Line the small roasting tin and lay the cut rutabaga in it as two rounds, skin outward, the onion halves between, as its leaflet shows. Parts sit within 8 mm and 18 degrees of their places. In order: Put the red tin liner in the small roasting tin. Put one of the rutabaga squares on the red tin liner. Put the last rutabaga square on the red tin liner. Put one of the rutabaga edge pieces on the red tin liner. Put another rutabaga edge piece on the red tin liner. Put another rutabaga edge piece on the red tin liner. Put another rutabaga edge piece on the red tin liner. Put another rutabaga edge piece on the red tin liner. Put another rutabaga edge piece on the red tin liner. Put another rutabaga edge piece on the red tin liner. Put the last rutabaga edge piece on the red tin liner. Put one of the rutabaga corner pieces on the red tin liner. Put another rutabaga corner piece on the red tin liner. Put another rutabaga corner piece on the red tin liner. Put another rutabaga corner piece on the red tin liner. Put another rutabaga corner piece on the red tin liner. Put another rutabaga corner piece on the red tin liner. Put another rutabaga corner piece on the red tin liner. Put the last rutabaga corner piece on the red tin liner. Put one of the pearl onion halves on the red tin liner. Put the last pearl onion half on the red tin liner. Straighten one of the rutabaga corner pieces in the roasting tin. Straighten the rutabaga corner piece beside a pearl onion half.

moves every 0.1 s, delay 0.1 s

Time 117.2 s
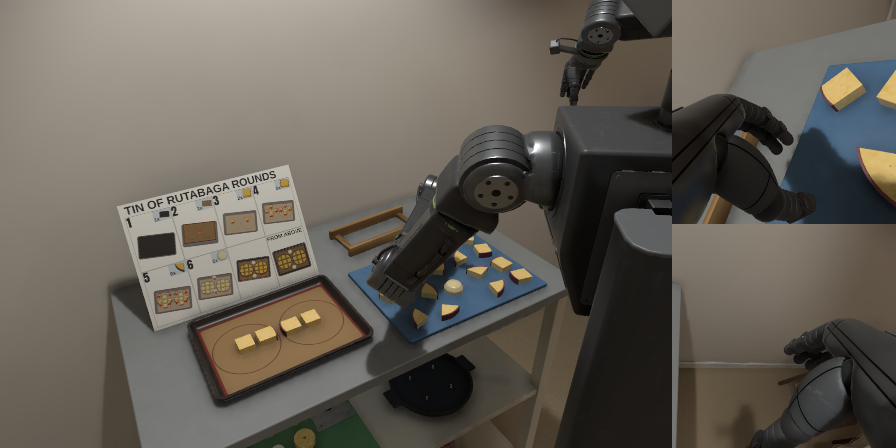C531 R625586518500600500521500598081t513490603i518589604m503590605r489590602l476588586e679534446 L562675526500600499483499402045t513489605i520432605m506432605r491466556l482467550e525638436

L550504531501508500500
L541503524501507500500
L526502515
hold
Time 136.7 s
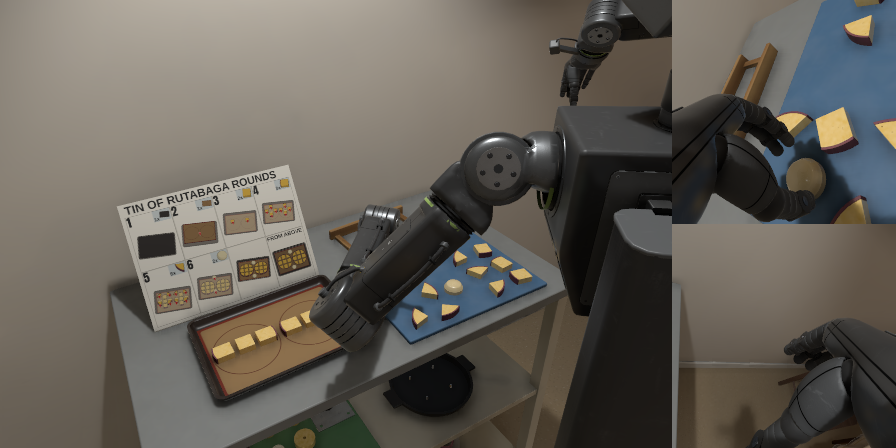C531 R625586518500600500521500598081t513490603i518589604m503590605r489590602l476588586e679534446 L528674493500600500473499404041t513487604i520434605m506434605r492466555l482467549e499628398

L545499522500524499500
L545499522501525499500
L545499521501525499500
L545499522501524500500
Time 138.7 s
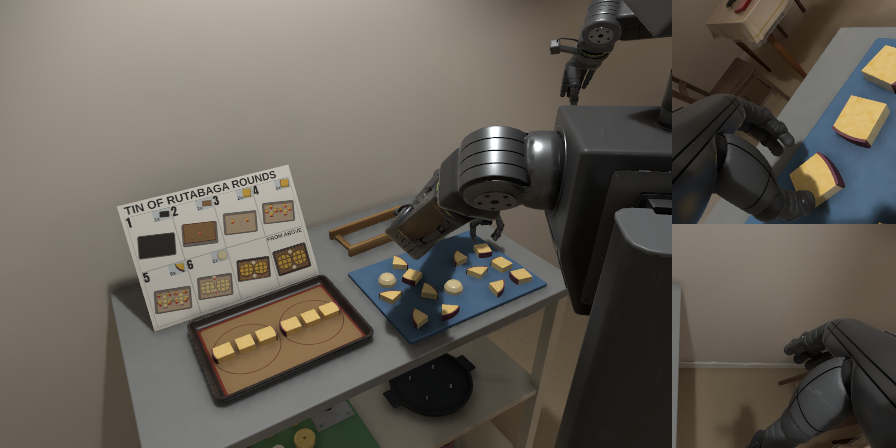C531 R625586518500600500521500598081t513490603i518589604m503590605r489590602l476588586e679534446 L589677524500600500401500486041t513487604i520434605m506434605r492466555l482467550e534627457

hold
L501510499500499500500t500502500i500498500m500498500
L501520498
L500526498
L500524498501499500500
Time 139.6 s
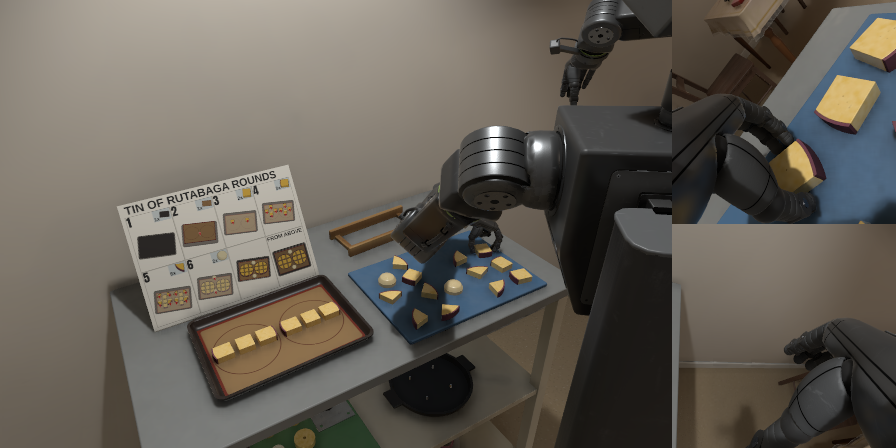C531 R625586518500600500521500598081t513490603i518589604m503590605r489590602l476588586e679534446 L589686524500600500401500485044t513489604i520432605m506432605r492466555l482467550e537629456

hold
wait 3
L500498498
hold
hold
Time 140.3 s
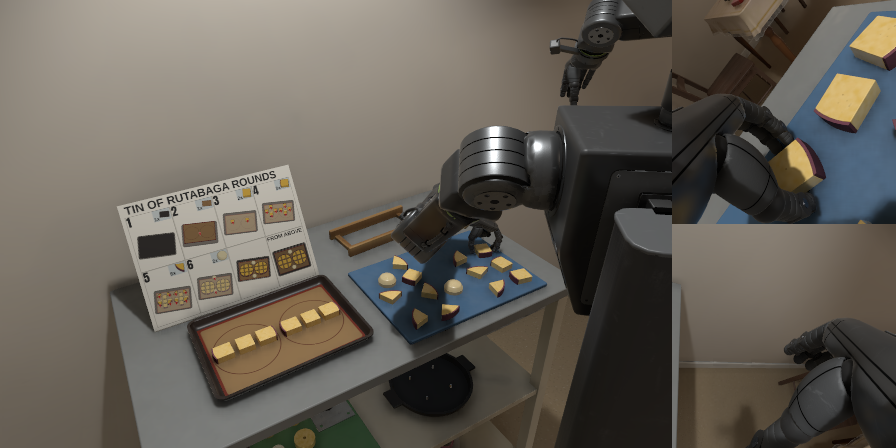C531 R625586518500600500521500598081t513490603i518589604m503590605r489590602l476588586e679534446 L589687524500600500401500485044t513489604i520432605m506432605r492466555l482467550e537629456

hold
Lt500497500i500503500m499503500
Lt500491500i500509500m499508500
Li500509500m500509500
Lt500495500i499502500m500502500
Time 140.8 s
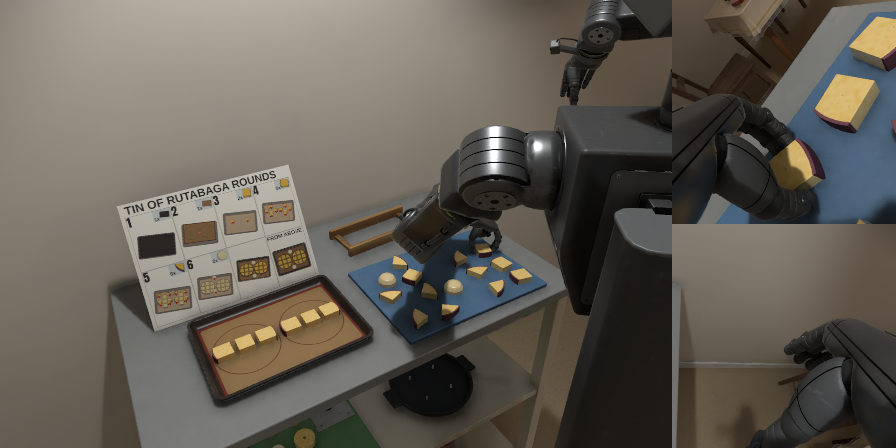C531 R625586518500600500521500598081t513490603i518589604m503590605r489590602l476588586e679534446 L589686524500600500401500485039t513486605i520435605m505435605r492466555l482467550e536629456

Lt501490498i499502499m500503499r500500498l500500498
Lt501485497i499505499m500505498l501500498
Lr500500497
Lt500486497i499509499m500508498l501499498
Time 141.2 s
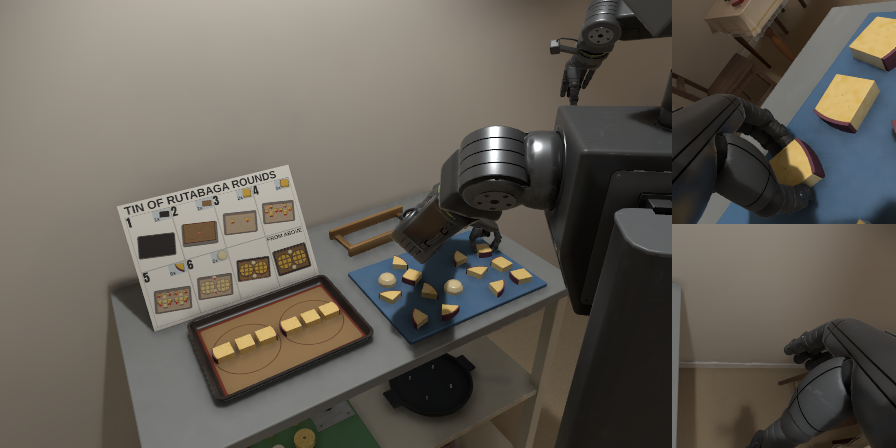C531 R625586518500600500521500598081t513490603i518589604m503590605r489590602l476588586e679534446 L589686524500600500401500485031t513482604i520438605m505438605r492466554l482467548e536629456

L500498499r500500498
L500493499r500500498l500500498
L500486499t501486497r500500498l500500498
L500482499
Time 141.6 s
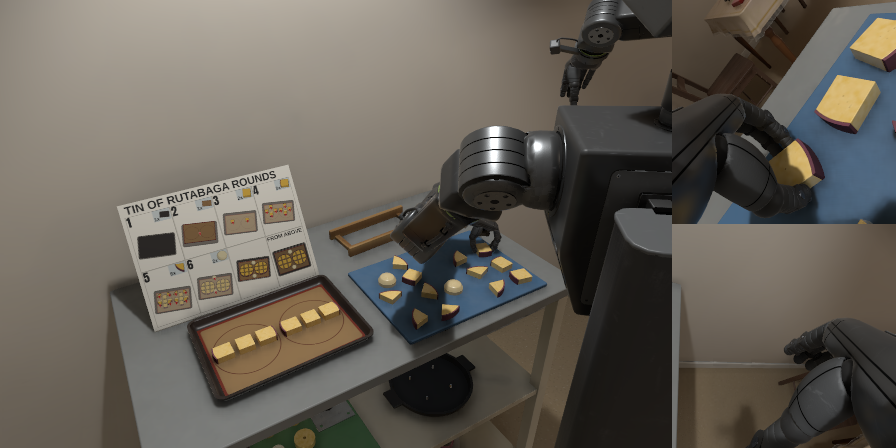C531 R625586518500600500521500598081t513490603i518589604m503590605r489590602l476588586e679534446 L589685524500600500401500485031t513482604i519439605m505438605r492466551l482467546e536629456

L499480497r500500498l500500498
L489480491
L477480484500499500500
L462484475499497500500r500499498l500499499
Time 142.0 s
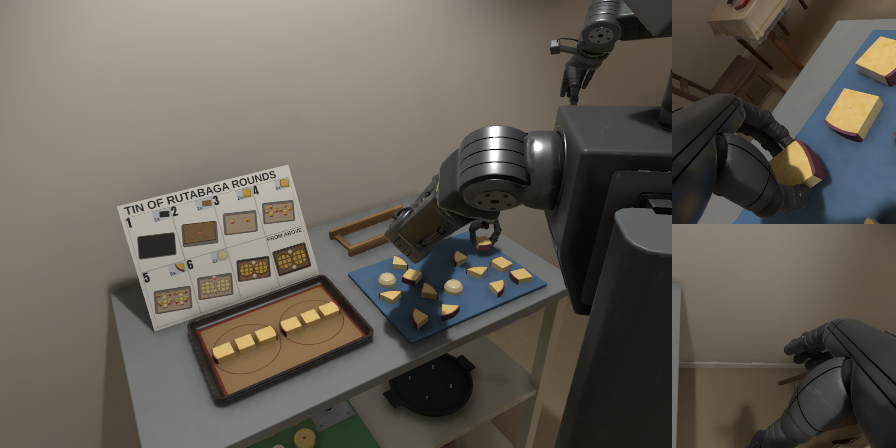C531 R625586518500600500521500598081t513490603i518589604m503590605r489590602l476588586e679534446 L588680523500600501401500485031t513482604i519439605m505438605r492467550l482467544e533628455

L451487467499496500500
L444491463499495500500
L442492461499494500500
L441494461499494500500
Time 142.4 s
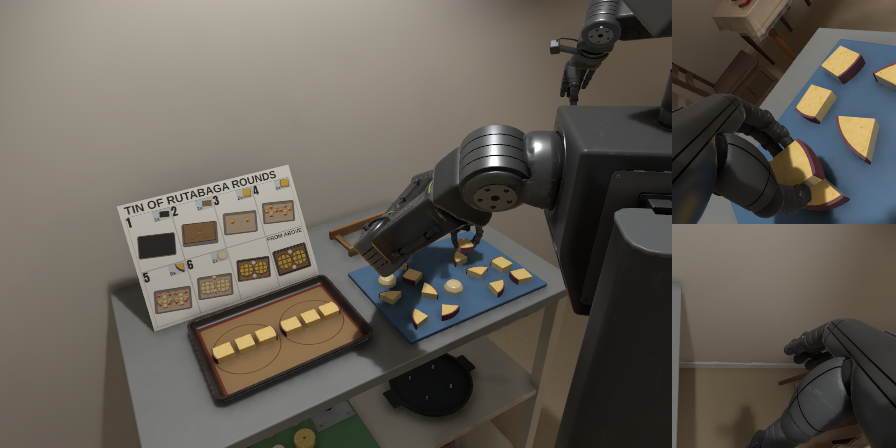C531 R625586518500600500521500598081t513490603i518589604m503590605r489590602l476588586e679534446 L572675513500600500402500480031t513482604i519439605m505438605r492466548l482466543e518629446

L441495461499495500500r499499499l500499499
L441497461499495500500
L442498461500495500500e459477455
L441499461500495500500
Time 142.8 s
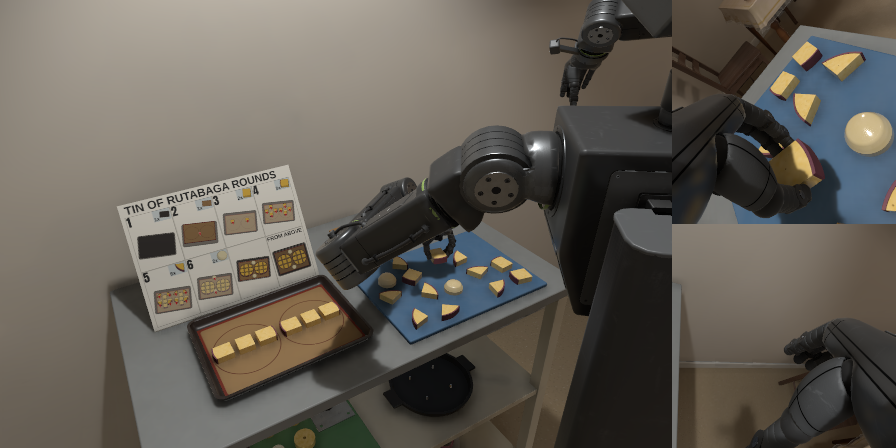C531 R625586518500600500521500598081t513490603i518589604m503590605r489590602l476588586e679534446 L552674500500600500404500473031t513482604i519439605m505438605r491465547l482465542e501624431

L441499460499495500500
L441499460499495500500
L441500461499495500500
L441500461499494501500
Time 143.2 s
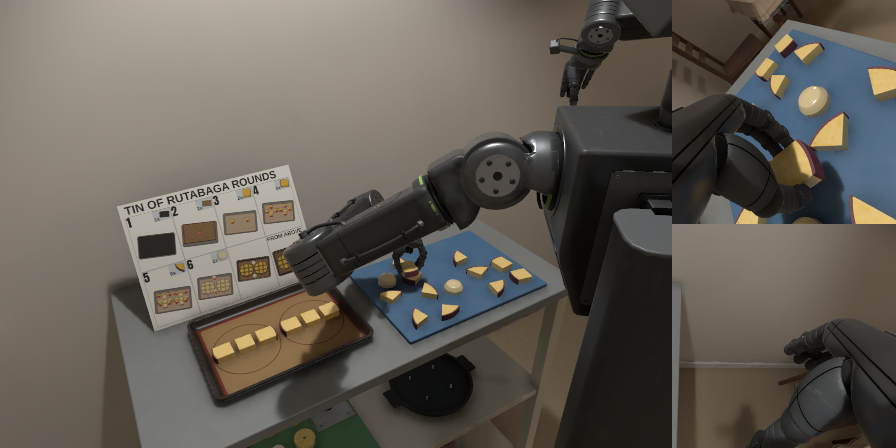C531 R625586518500600500521500598081t513490603i518589604m503590605r489590602l476588586e679534446 L533673487501600500405501468031t513482604i519439605m505438605r491465547l482465542e489614416

L441501461500494501500
L441502460500495501500
L441504460500495501500
L441507461499495501500
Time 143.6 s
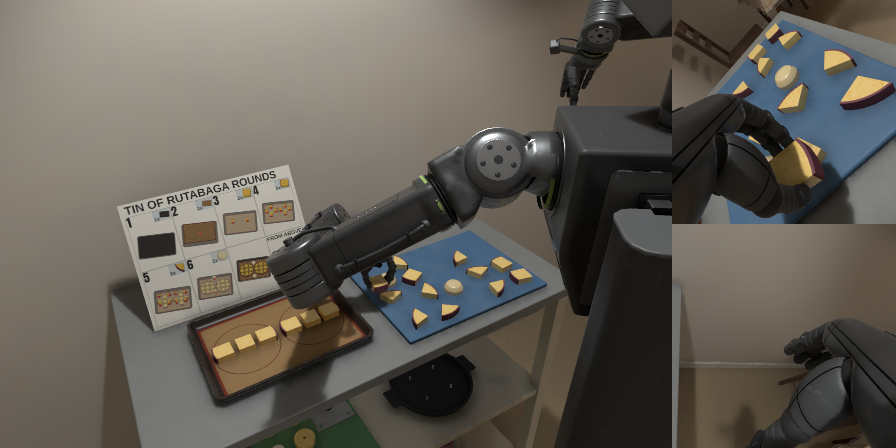C531 R625586518500600500521500598081t513490603i518589604m503590605r489590602l476588586e679534446 L514674475501600501408501462031t513482604i519439605m505438605r491465547l482465542e484608400

L441510461499494501500
L442513461499494501500
L444515462499495501500
L452514467499496501500
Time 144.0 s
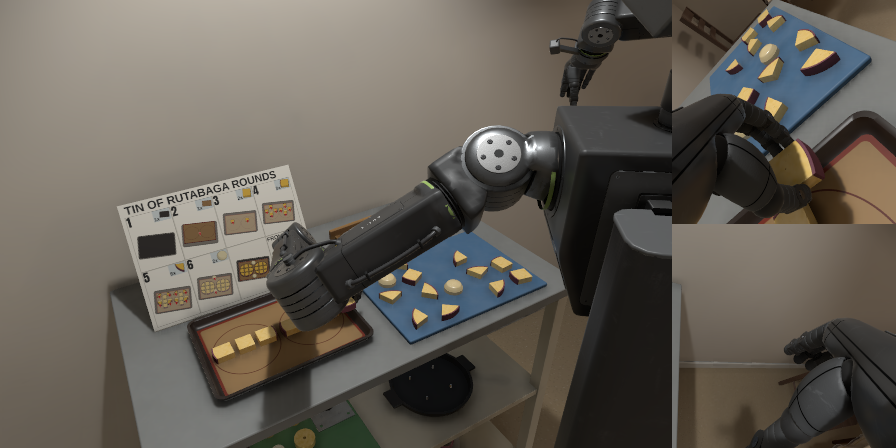C531 R625586518500600500521500598081t513490603i518589604m503590605r489590602l476588586e679534446 L495677463501600500410501456031t513482604i519439605m505438605r491465547l482465542e486607389

L462512474500497501500
L476507483
hold
hold
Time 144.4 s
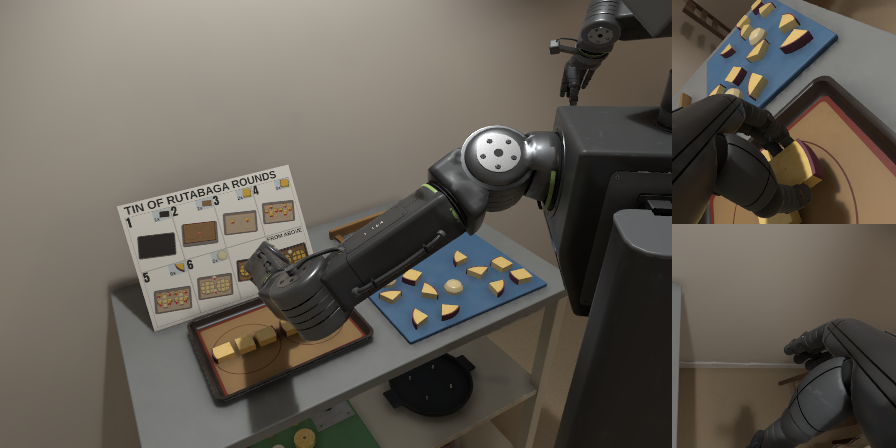C531 R625586518500600500521500598081t513490603i518589604m503590605r489590602l476588586e679534446 L483681456501600500411501454031t513482604i519439605m505438605r491465547l482465542e488608385

L500500498499499500500
hold
hold
hold
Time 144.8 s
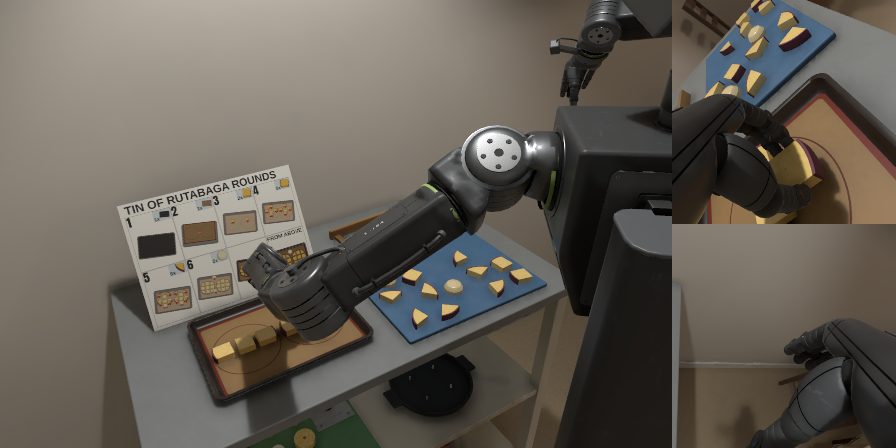C531 R625586518500600500521500598081t513490603i518589604m503590605r489590602l476588586e679534446 L482681455500600500412500453031t513482604i519439605m505438605r491465547l482465542e488608385

L500506499
L500513499501499501500
L501518498
L501518498
L501512498t502485497i500507499m499507498r500499500
